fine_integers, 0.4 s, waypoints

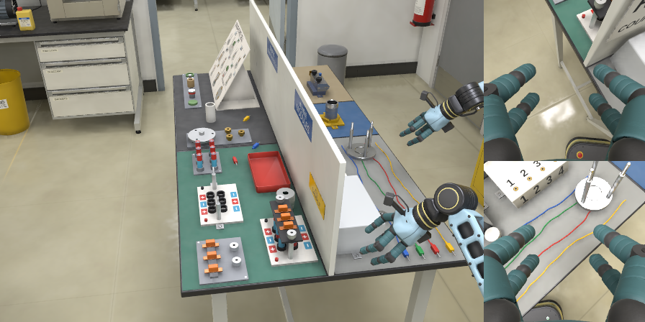R 501 -312 182, 66 -11 -74, -17 -99 0, 60, tips 19 -38 131, 19 38 131, -19 37 131, -19 -38 131. L 500 268 185, 67 5 -74, 8 -100 0, 59, tips 19 38 131, 19 -37 131, -19 -37 131, -19 37 131. Base. Camera 399 1192 980, 36 -77 -53, -91 -41 -2
50129,-31162,18232,28691,-2400,10988,5968,1899,-3779,13103,1857,3810,13118,-1857,3729,13064,-1857,-3794,13070,50038,26759,18540,-29011,-1121,-11171,5887,1857,3768,13092,1857,-3739,13111,-1857,-3739,13111,-1857,3738,13111,0,0,0

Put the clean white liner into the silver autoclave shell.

50119,-30998,18287,28678,-2390,10985,6017,1898,-3801,13103,1857,3848,13119,-1857,3767,13066,-1857,-3832,13071,50031,26825,18527,-29053,-1048,-11127,5872,1857,3762,13094,1857,-3777,13113,-1857,-3777,13112,-1857,3776,13113,18,2307,-298
